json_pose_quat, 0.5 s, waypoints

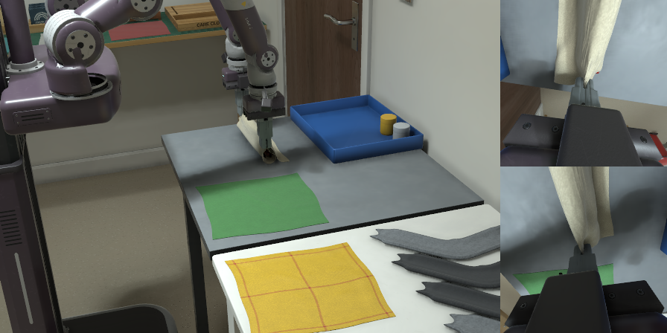R 483 -99 62, 0 0 -100, 100 0 0, 3. L 485 134 61, 0 -1 -100, -100 0 0, 4. Base. Camera 70 -1647 766, 21 88 -43, 97 -25 -5
{"right": {"position": [0.483, -0.099, 0.062], "rotation": [0.000, 0.707, 0.707, 0.002], "gripper": 0.003}, "left": {"position": [0.485, 0.134, 0.061], "rotation": [0.001, 0.709, -0.706, 0.004], "gripper": 0.004}, "base": [0.000, 0.000, 0.000]}

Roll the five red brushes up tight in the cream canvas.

{"right": {"position": [0.473, -0.101, 0.045], "gripper": 0.000}, "left": {"position": [0.474, 0.135, 0.044], "rotation": [-0.005, 0.709, -0.706, 0.001], "gripper": 0.000}}
